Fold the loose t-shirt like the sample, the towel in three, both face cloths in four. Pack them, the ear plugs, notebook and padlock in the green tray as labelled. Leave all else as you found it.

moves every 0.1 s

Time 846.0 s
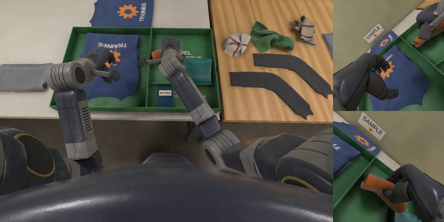C569 R504649377500592539499461592005t516538624i521558626m504558625r487553622l472554609e545626267 L451631343502598518491518402060t515491625i521416626m504415626r488415621l472413609e450629245 E500569

R500509486507502501500i499483493
R500509486506502500500
R500509486505502500500r501499499
R500509486505501500500
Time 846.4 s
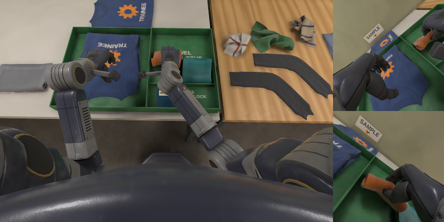C569 R503653371501588547502453588005t517539623i523558626m503559626r487553622l472554609e548627260 L451631343502598518491518402060t515491625i521416626m504415626r488415621l472413609e450629245 E500569

R501509486505501500500m501491496
R501509486505501500500
R500509487504500500500
R500509487503500500500
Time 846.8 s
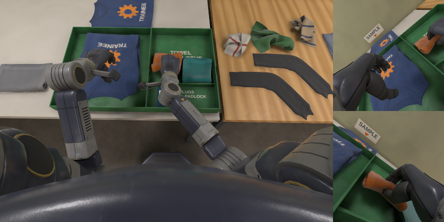C569 R503657366501585552502447585005t517539623i523558626m504559626r488553622l472554609e551628255 L451631343502598518491518402060t515491625i521416626m504415626r488415621l472413609e450629245 E500569

R500508486
R500508486501500500500
R500507486501500500500
R500505488
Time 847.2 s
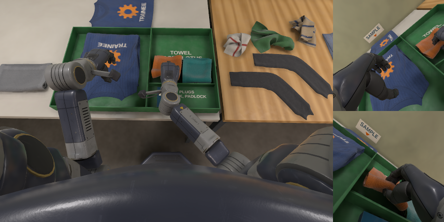C569 R503661360501584554502446584005t517539623i523558626m504559626r488553622l472554609e554629251 L451631343502598518491518402060t515491625i521416626m504415626r488415621l472413609e450629245 E500569

R500503492501500500500
hold
R501501498
hold
hold
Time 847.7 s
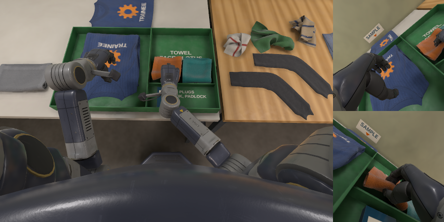C569 R503662359501584554502446584005t517539623i523558626m504559626r488553622l472554609e555629250 L451631343502598518491518402060t515491625i521416626m504415626r488415621l472413609e450629245 E500569

R500499499
R500499498
R499499497500500499500
R499500496
hold
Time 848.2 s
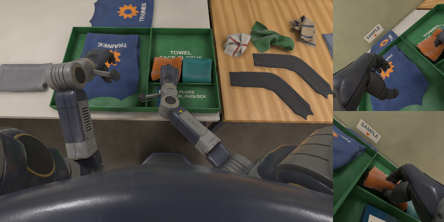C569 R503662358502584554502446584005t517539623i523558626m504559626r488553622l472554609e555629249 L451631343502598518491518402060t515491625i521416626m504415626r488415621l472413609e450629245 E500569

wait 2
R501499500t501524490i497484494r500499500
R501498502t500514495i497490497m500495498r500502500l500503500
R500498502t499501500i498498499m500500499r500506500l500506500
R500498502t499494500i500502499m500502499r500508500l500508500
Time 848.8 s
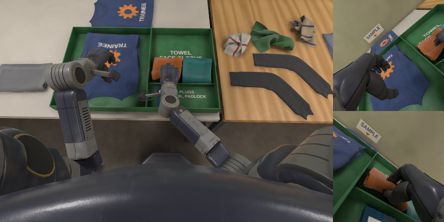C569 R503661359502584554502446584007t516538624i521560626m504559626r488555622l472556609e554629250 L451631343502598518491518402060t515491625i521416626m504415626r488415621l472413609e450629245 E500569

R500498502t499492500i500504499m500504499r500508500l500507500
R501498502t499494500i500502499r500504500l500505500
R501498502499500500500t499492500i500505499m500506500r500506500l500507500
R501498502i500504500r500505500l500506500
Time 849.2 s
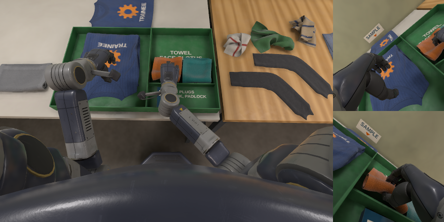C569 R503661360502584554502446584020t515529624i521564625m504564625r488563622l472565609e554629251 L451631343502598518491518402060t515491625i521416626m504415626r488415621l472413609e450629245 E500569

R500498502t500496500i500505500m500505500r500506500l500506500
R500498502t500497500i500504500m500504500r500505500l500505500
R501498502500500501500t501497500i500505500m500504500r500505500l500505500
R501498502t500496500i500504500m500504500r500505500l500505500
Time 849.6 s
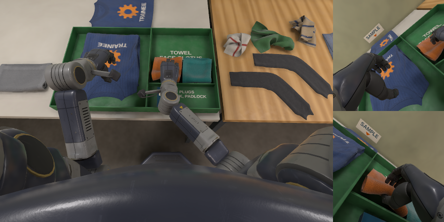C569 R503660361501585553502447585032t515524624i521570625m504570625r488570622l472572609e553629251 L451631343502598518491518402060t515491625i521416626m504415626r488415621l472413609e450629245 E500569

R501498502t500496500i500505500m500504500r500505500l500505500
Rr500503500
R500499500
hold
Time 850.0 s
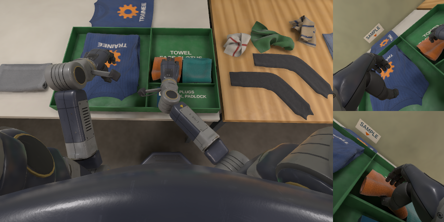C569 R503660362501585553502447585040t515520624i521575625m504574625r488575622l472577609e553629252 L451631343502598518491518402060t515491625i521416626m504415626r488415621l472413609e450629245 E500569

hold
hold
R501498497t500499500m500501500r500501500l500501500
R501496494t500498500i500502500m500502500r500502500l500502500
R500495491499500500500
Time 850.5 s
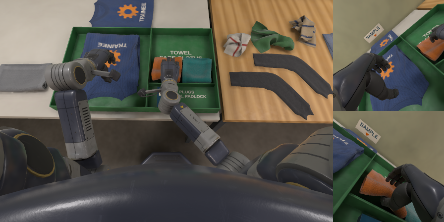C569 R503659360501585553503447585042t515518624i521576625m504575625r488576622l472578609e554629251 L451631343502598518491518402060t515491625i521416626m504415626r488415621l472413609e450629245 E500569

R500493489
R500492488
R500492488
R500491488
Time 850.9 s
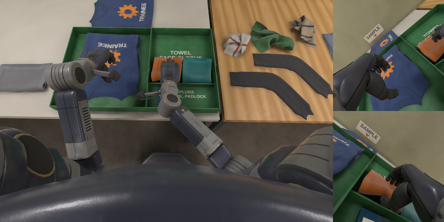C569 R503656356501585553502447585044t514518624i521577625m504576625r488577622l472579609e555629249 L451631343502598518491518402060t515491625i521416626m504415626r488415621l472413609e450629245 E500569

R500491488
R500492488499500500500
R501491489t501499500m500501500r500501500
R501490492498500500500
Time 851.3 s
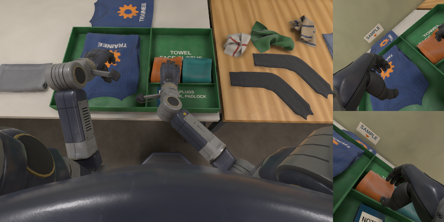C569 R503652351501586551502448586044t515517624i521577625m504576625r488577622l472579609e557629246 L451631343502598518491518402060t515491625i521416626m504415626r488415621l472413609e450629245 E500569

R500489495497500500500t500498500i500501500m500502500r500502500l500502500
R500487497495500500500
R502485497494500500500t500497500i500502500m500502500r500502500l500503500
R504484498494500500500
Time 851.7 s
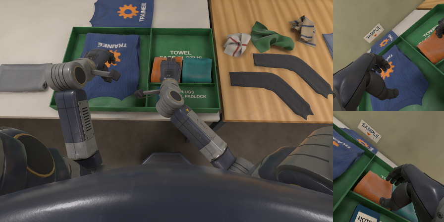C569 R503646349501589545502455589048t515515624i521578625m504578625r488579622l472582609e557629247 L451631343502598518491518402060t515491625i521416626m504415626r488415621l472413609e450629245 E500569

R505485499494500500500t500497500i500503500m500502500r500502500l500502500
R506487500494501500500r500502500
R506489500494501500500t500497500i500503500m501503500r500503500l500502500
R506492501494500500500
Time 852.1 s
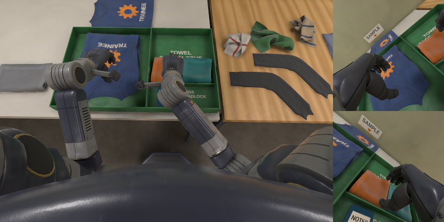C569 R506641349501593536503464593054t515512624i521581625m504581625r488582622l472584609e554629250 L451631343502598518491518402060t515491625i521416626m504415626r488415621l472413609e450629245 E500569

R506493501495500500500t500497500i500503500m500503500r500503500l500503500
R507494501495500500500
R508494501495500500500t500497500i500503500m500503500r500503500l500503500
R509494501495500500500
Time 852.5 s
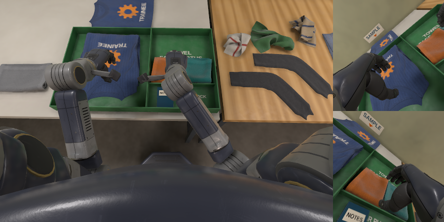C569 R509639350501596529503471596060t515509624i521584625m504584625r488585622l472588609e553629253 L451631343502598518491518402060t515491625i521416626m504415626r488415621l472413609e450629245 E500569

R510494502495500500500t500497500i500503500m500503500r500503500l501502500
R511495503495500500500l501502500
R512496503495500500500t500497500i500503500m500503500r500503500l500502499
R513496503495500500500
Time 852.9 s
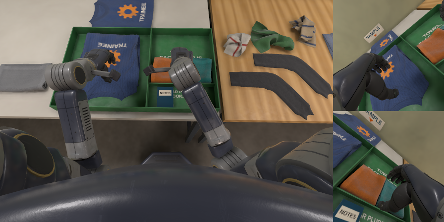C569 R514637351501598521503479598066t515506624i521587625m504587625r487588622l473588610e551628255 L451631343502598518491518402060t515491625i521416626m504415626r488415621l472413609e450629245 E500569

R513496503495500500500t500497500i500503500m500503500r500503500l500504499
R514496504495500500500m500503500
R515496505495500501500t500497500i500503500m500503500r500503500l499505498
R515497505494500501500t500497500m500503500l499504499
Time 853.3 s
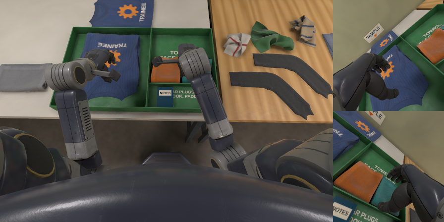C569 R520636353500599513503487599073t515503624i521590625m504591625r487591622l473590609e550628259 L451631343502598518491518402060t515491625i521416626m504415626r488415621l472413609e450629245 E500569

R516498505495500500500t500497500i500503500m500503500r500503500l499504498
R517498506495500500500t500497500l500504498
R517498506495500500500i500503500m500502500r500503500l500503499
R515498505496500500500
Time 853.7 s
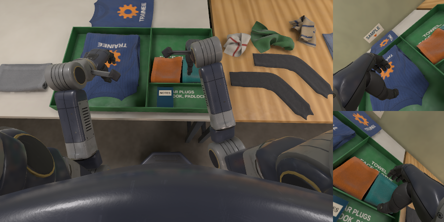C569 R527635356500600505503495600079t515500624i521594625m504594625r487594622l472596607e548627264 L451631343502598518491518402060t515491625i521416626m504415626r488415621l472413609e450629245 E500569

R510499503497500500500
R506500501
hold
hold
hold
